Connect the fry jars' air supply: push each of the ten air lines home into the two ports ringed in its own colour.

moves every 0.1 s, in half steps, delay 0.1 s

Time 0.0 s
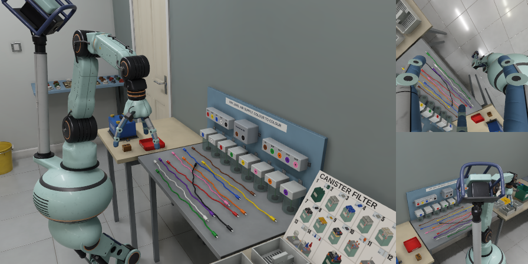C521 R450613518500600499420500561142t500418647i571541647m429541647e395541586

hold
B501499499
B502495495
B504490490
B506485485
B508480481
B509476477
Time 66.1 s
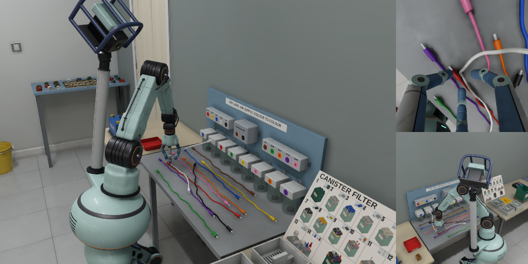C521 R465706675501600500586499450040t500472647i524514647m475514647e453575621

R499480502
R500484500
hold
hold
hold
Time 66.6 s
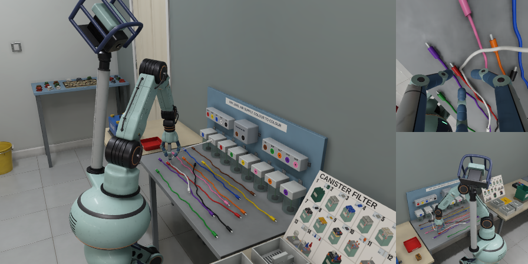C521 R465703675501600500586499450040t500472647i524514647m475514647e452574619

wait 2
R504484491
R514470476
R529474447500506500500
R541484422499512502500
R550492409499518502500
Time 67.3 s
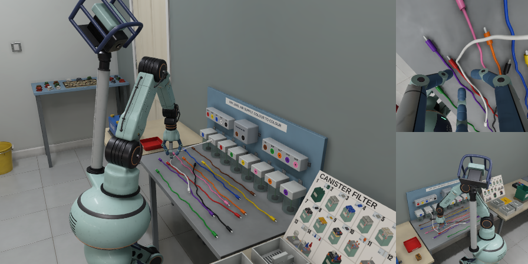C521 R469698667501600500585500447040t500472647i524514647m475514647e454569610

R552496405499520502500
R551498407499518502500
R550498409497518501500
R552500405497520501500
R552500405497520501500
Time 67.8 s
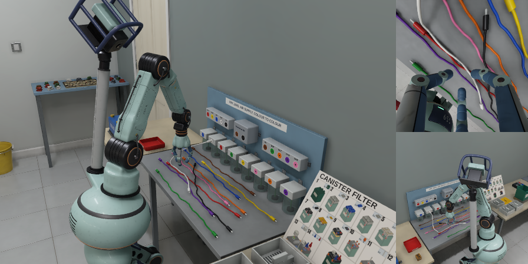C521 R482697643499600500575501434040t500472647i524514647m475514647e456564599

R552498405499518502500
R551498407499518502500
R553504408497518501500
R545516415497514501500
R510538440498508499500
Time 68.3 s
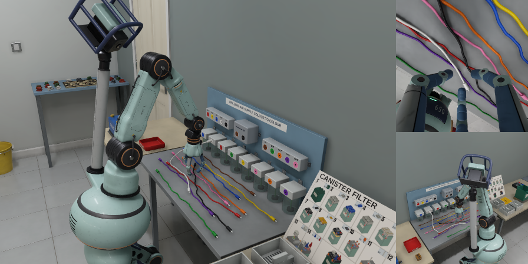C521 R498697615496600500561503421040t500472647i524514647m475514647e461563587

R475554465
R458540481498500499500
R461518489
R476504495
hold
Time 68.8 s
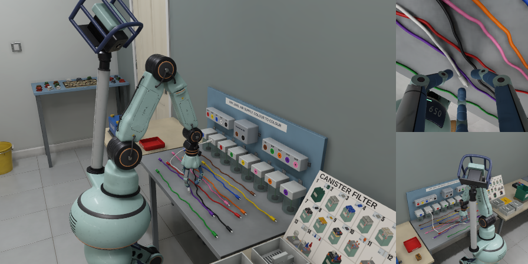C521 R492706607497600500559502419040t500472647i524514647m475514647e463564589

hold
hold
hold
R500502500t500504500i497498500m504498500
R498506499t500510497i487492495m513493495
R496508498501500498500t500503500i497498500m503499500
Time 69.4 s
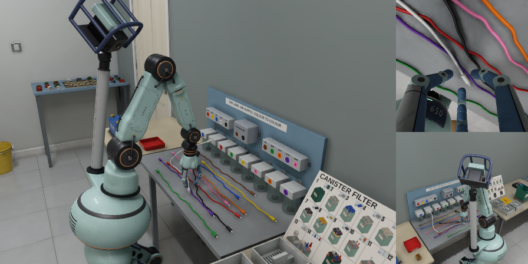C521 R491706607497600500559502419035t500474646i522513647m477513647e464564589

R496510500t500513495i484491492m516491492
R496510500499500497500t500497501i504503502m496502502
R496510498499500497500t500496502
R498510499i509505504
R498512499501500498500
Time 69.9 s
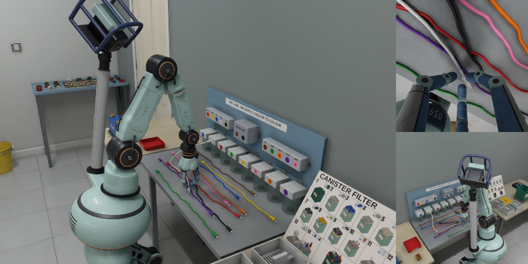C521 R490709607499600500559501419027t500477646i518511646m482510646e465565590

R498512499
R500510500
R500510500
R500512500499500497500
R500512500
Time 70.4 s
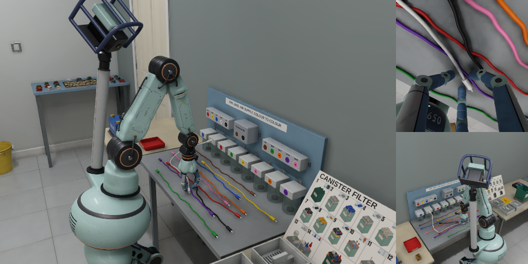C521 R490712607500600500559500419031t500476647i521512646m480512646e468567592

R500512500
R500500500
Rt500499500
hold
hold
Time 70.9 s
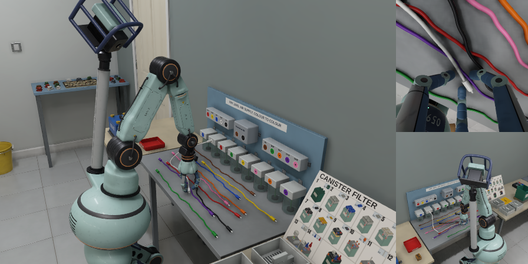C521 R490713607500600500559500419032t500476646i521512646m479512646e468567592

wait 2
Rt500505500i496498500m504498500
R500502500499498502500
Rt500505500i496498500m504498500
R499502502t500505500i496498500m504498500
Rt500504500i496498500m504498500
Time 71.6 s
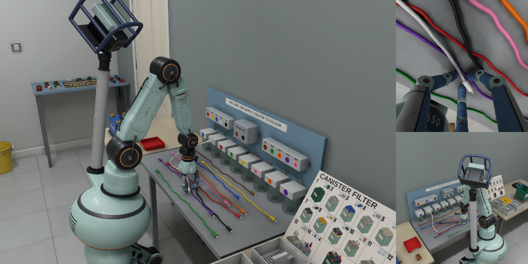C521 R490713607500600500560500420023t500481646i517510646m483510646e468567592

Rt500505500i496497500m504498500
Rt500505500i496497500m504498500
Rt500504500i496497500m501500500
Rt500505500i498498500m500501500
Rt500505500i500500499m500501500
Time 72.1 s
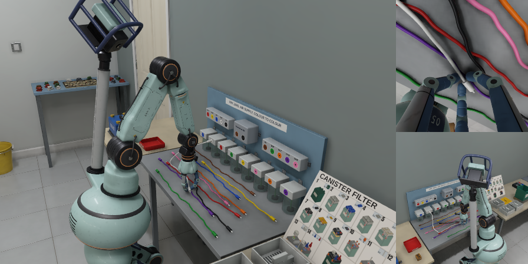C521 R490713607500600500560500420014t500488647i515509647m486508647e468567592

Rt500505500
Rt500505500
Rt500505500
Rt500505500
Rt500503499m501499499
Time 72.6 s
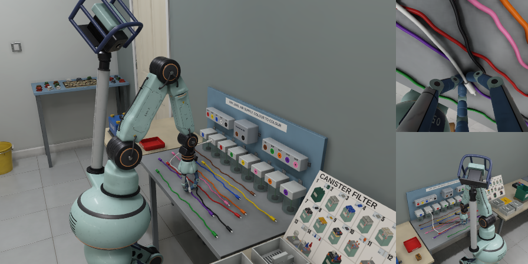C521 R490713607500600500560500420010t500495647i515510646m486509647e468567592

Rt500516489i479487487m522487486
Rt500530475i463477467m538478466
Rt500533470i460474459m538478460
Rt500528477i465477468m532482470
R500498500t500522484i471480477m527486479
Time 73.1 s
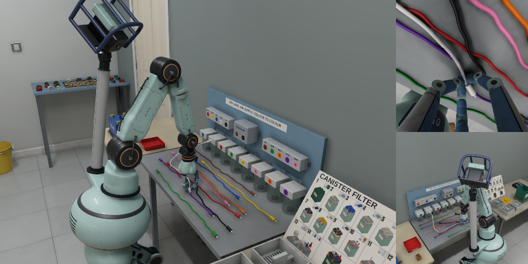C521 R490713607500600500560500420000t500500644i511510645m492503643e468568593

R500486500t500517489i478483484m521489486
R500474500
R501462498
R501456498
R500462500
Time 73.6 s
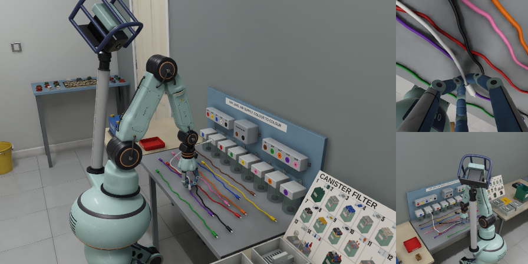C521 R490707607500600500560500420001t500499645i512510645m491503644e461563588

R500472500t500522484i472481478m526487479
R500486500t500526480i468479473m530485474
Rt500529476i465477467m533483468
Rt500532472i462475461m536481462
Rt500534467i460473454m539479456
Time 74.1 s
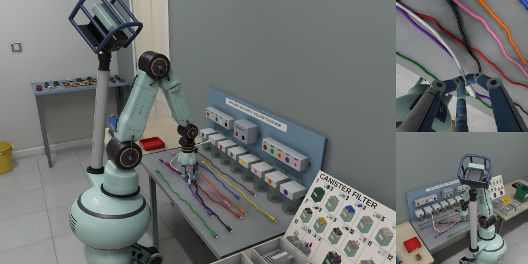C521 R490702607500600499560500420000t500500645i511510645m492503643e458561586

Rt500535465i459473451m540479453
Rt500535466m540480454
Ri459472452
hold
hold
hold
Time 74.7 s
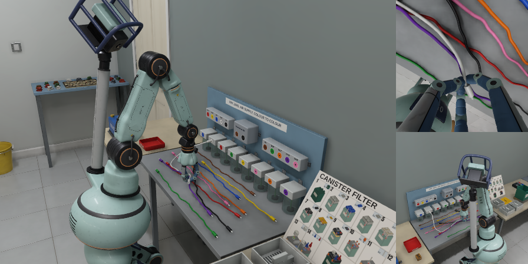C521 R490702607500600499560500420000t500500644i510510644m491502643e458561586

hold
hold
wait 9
Rt500534467
hold
hold
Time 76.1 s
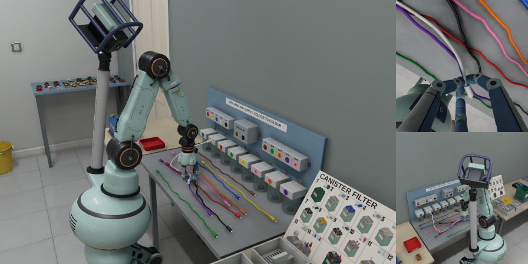C521 R490702607500600499560500420000t500501644i510510644m491501643e458561586

hold
hold
hold
Ri460472453m538482456
R500496500502500501500t500495503i505498503m499505505
R502482505502498501500
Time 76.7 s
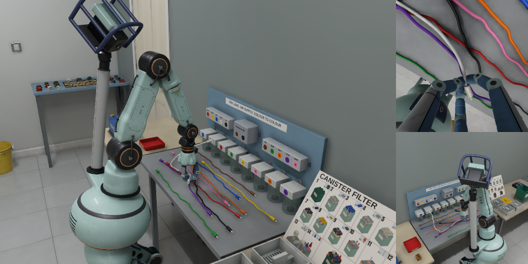C521 R490701607499600500560500420000t500500644i511510645m493498643e458561586

R504466513502492501500i504498502m501505504
R509462527501480503500m506503501
R511466537500468504500t500499500
R514472543500464504500m509499499
R514474543502464505500m510499498
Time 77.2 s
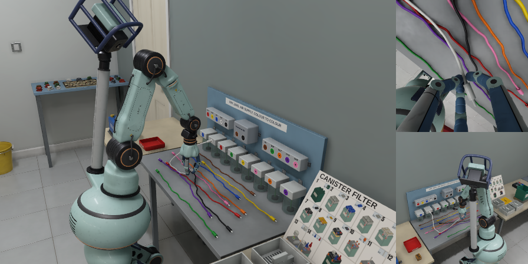C521 R493692615497600500576502435005t500495647i515508647m490501649e453559584

R514474543502464505500t500506497i492496497m513497494
R513474545500464504500t500523484i472484480m533485473
R515476546500462504500t500536470i459476459m545478448
R515476546500462504500t500539463i458474449m547476436
R513476545500464504500t500536465i460474451m546475437
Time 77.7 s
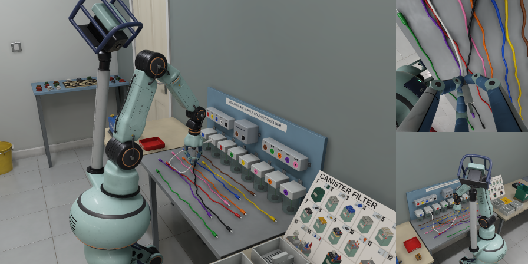C521 R496685627493600498593506465000t500500644i506509644m494504648e455560588

R514474547500464504500t500534467i463474453
R515476546500464504500
R515476546499464506500
R513476545497464505500
R513476545498464504500
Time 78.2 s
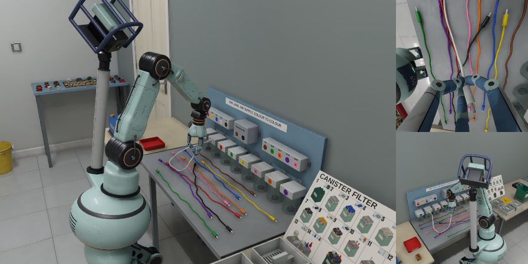C521 R500678639490599493599510499000t500500644i506509644m494504648e458563594

R513476545498462504500
R515474546498462504500
R515476546498464504500
R513476545496464503500
R513476545496464503500
